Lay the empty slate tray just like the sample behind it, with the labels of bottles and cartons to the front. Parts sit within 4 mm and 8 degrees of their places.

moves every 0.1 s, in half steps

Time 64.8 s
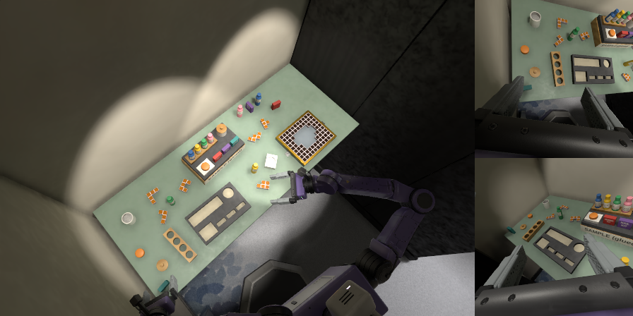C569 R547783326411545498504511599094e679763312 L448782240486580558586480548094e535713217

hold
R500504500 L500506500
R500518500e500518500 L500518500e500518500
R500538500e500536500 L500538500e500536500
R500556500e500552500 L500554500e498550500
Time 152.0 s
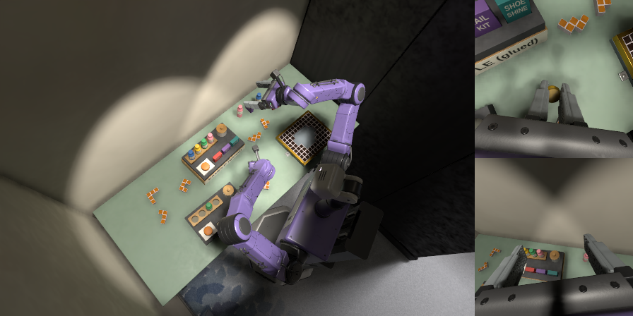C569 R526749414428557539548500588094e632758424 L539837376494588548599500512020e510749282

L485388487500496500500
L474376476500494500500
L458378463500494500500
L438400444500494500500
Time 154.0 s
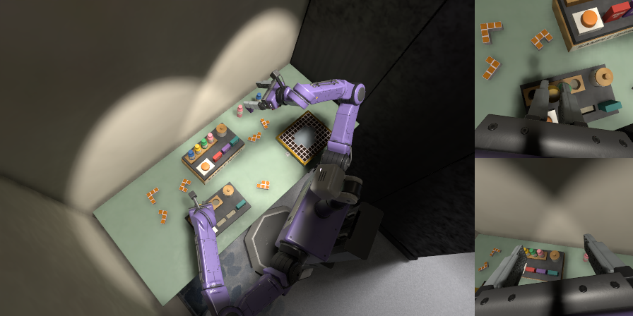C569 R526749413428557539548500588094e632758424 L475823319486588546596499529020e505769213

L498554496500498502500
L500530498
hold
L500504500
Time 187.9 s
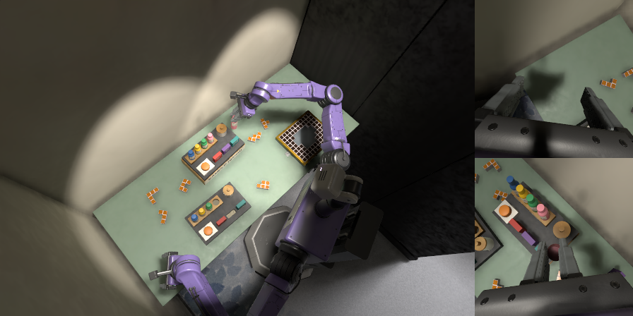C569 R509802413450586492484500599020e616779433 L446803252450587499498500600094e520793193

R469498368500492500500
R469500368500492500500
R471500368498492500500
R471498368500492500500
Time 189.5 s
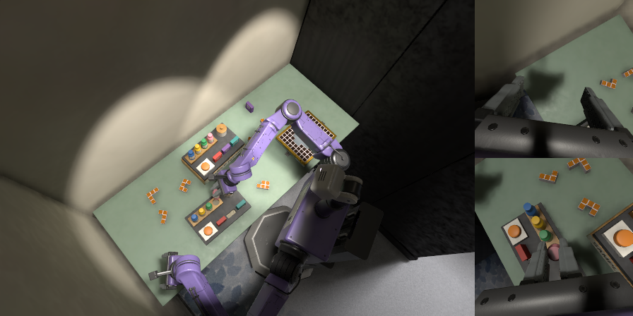C569 R490820332452586483467500594020e567774408 L446803252450587499498499600094e520793193

R497568482
R500550494500496500500
R502530498
hold
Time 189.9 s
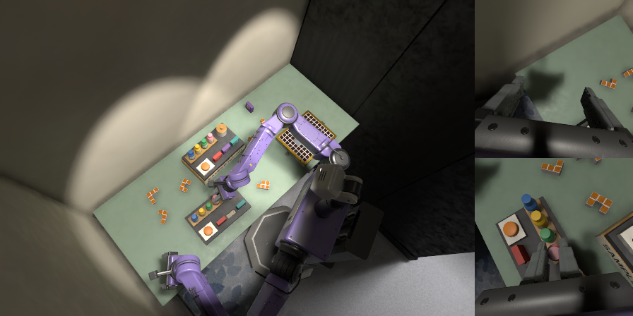C569 R490830329452586482465500594020e565778407 L446803252450587499498499600094e520793193

hold
hold
hold
R500504502
R500508502
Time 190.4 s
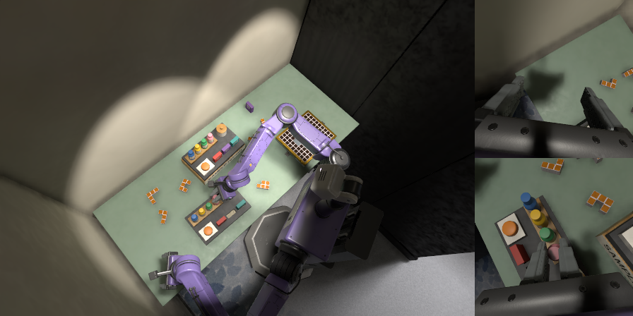C569 R490831329452586482465500594020e565779407 L446803252450587500498499600094e520793193

R500512502
R500514502
R500520500
R502526500
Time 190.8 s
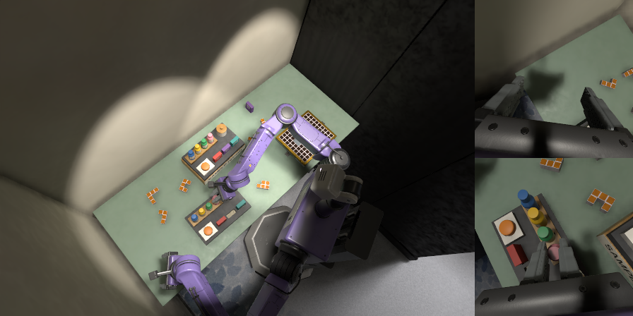C569 R490834329452586482465500594020e564780408 L446803252450587500498499600094e520793193

R502530500
R502530500
R500522500
R500512500
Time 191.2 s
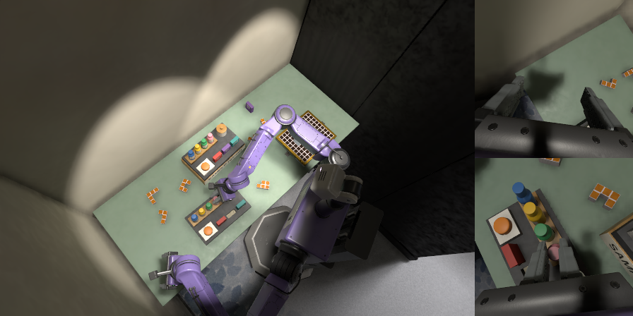C569 R490838329452586482465500594020e564782408 L446803252450587499498499600094e520793193

R500504500
hold
hold
hold
R500500500500500500510
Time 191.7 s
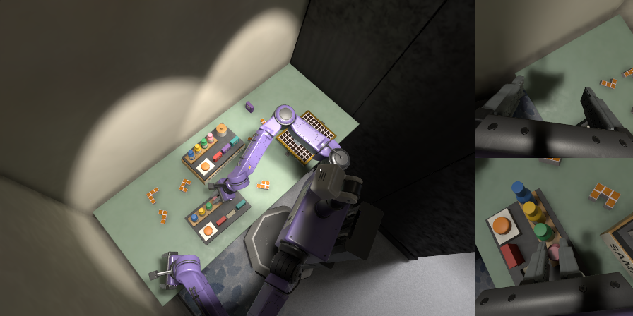C569 R490839329452586482465500594020e564783408 L446803252450587499498499600094e520793193

hold
hold
hold
R500484502500502500500
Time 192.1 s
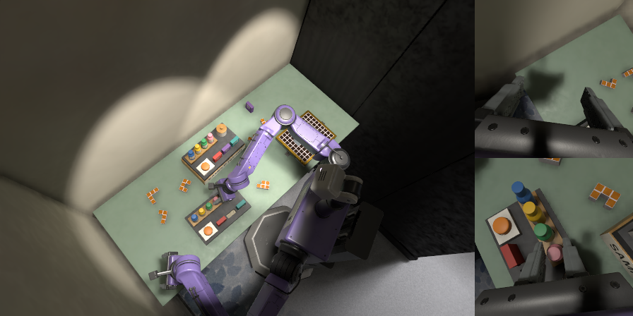C569 R490839329452586482465500594030e564783408 L446803252450587499498499600094e520793193

R502456506500504500500
R510440531500510500500
R523446571500518500500
R533466608500528500500
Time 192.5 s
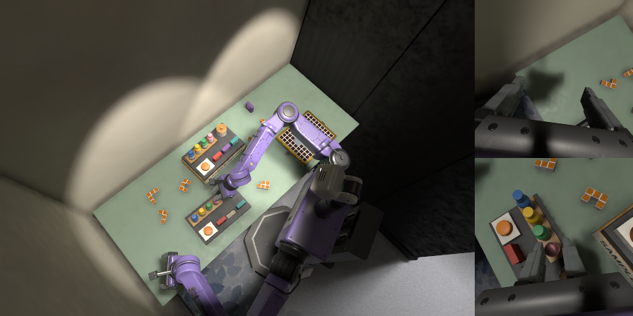C569 R491831334451586484470500595030e567779410 L446803252450587500498499600094e520793193

R538484630500532500500
R541494638500534500505
R543500640500534500500
R543502638500534498500
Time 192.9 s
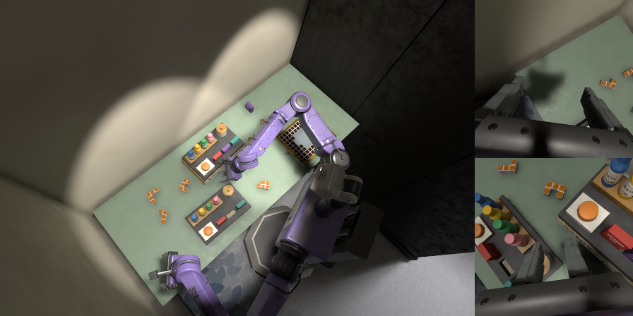C569 R498829356449586493488501599035e582777422 L446803252450587500498499600094e520793193

R543502638502534498500
R543502640502534498500
R543500640502534498500
R545502639500534498500e596520532
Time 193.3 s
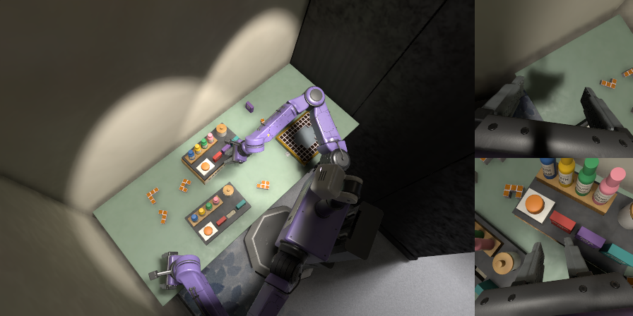C569 R505829380449586504508500600035e599778430 L446803252450587500498499600094e520793193

R545502639500536498500
R545502639500536500500
R545502639502536500500
R545500637502534498500
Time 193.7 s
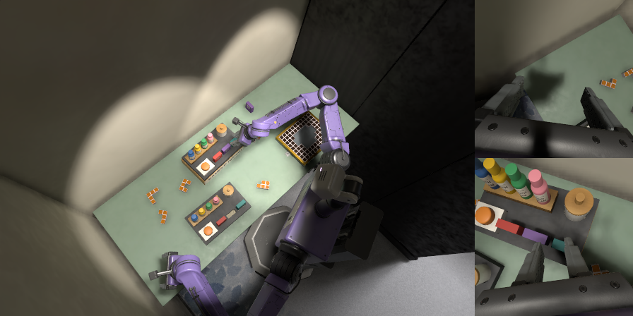C569 R512829403451586514528501596035e614782434 L446803252450587500498499600094e520793193

R545500637502534498500
R545502637500534498500
R545506637500534500500
R545508637500534500500
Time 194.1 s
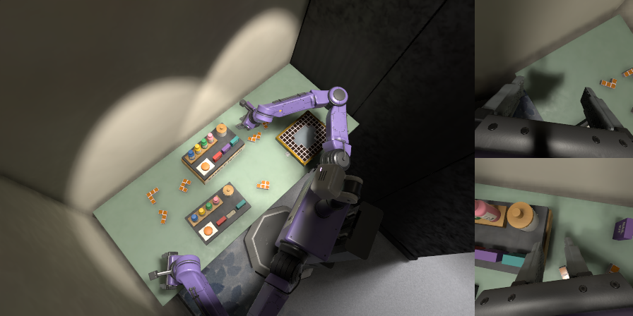C569 R520829427455586523546501589035e626785434 L446803252450587500498499600094e520793193

R545514637502534500500
R545522633502534498500
R542532630500534498500
R540540618500532498500
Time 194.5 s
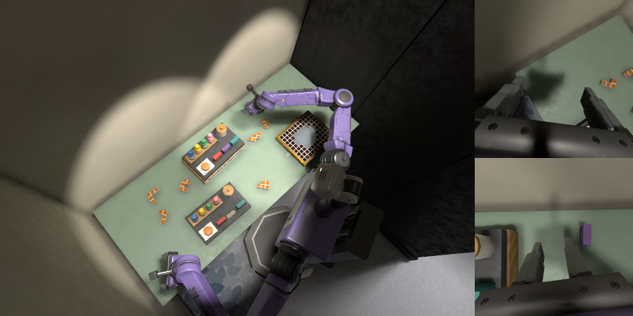C569 R528832450461587531563500578035e633787433 L446803252450587500498499600094e520793193

R535548602500528500500
R527550576502524500500
R517548549502518500500
R510538527502512500500
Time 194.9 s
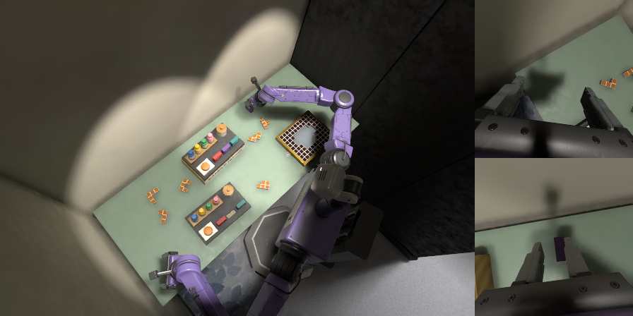C569 R533841464466587537574500567035e634789433 L446803252450587499498499600094e520793193

hold
hold
R500502500
hold
hold
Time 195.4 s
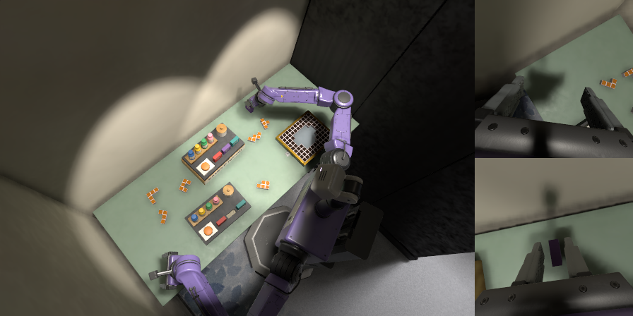C569 R533844466467586538576500565035e634790433 L446803252450587499498499600094e520793193

R500520498500500500497
R500538498
R500548500500502500497
R500542500
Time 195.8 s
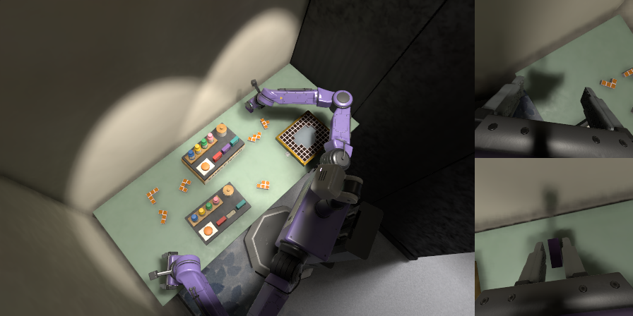C569 R533848466467586538576500565029e634791433 L446803252450587499498499600094e520793193

R500526500500500500497
hold
R500502500
R500500500500500500497
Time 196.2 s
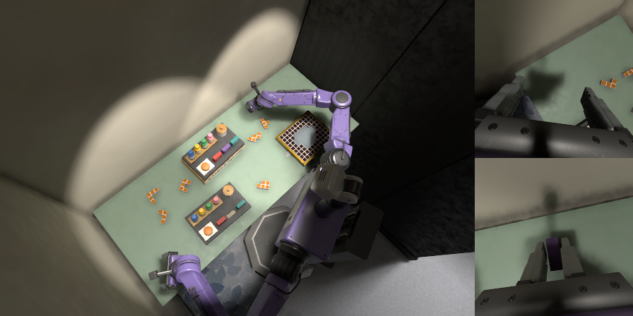C569 R533852466468586538576500565026e633791433 L446803252450587499498499600094e520793193

hold
R500500500500500500497
hold
R500500500500500500497
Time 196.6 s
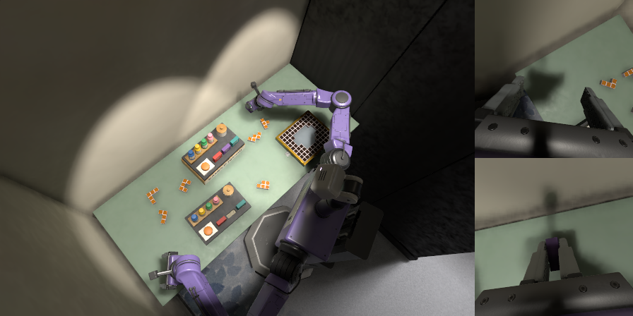C569 R533852466468587538576500565020e633791433 L446803252450587499498500600094e520793193

hold
R500500500500500500497
hold
R500496500
R500476498500496500500
R500448494500490500500
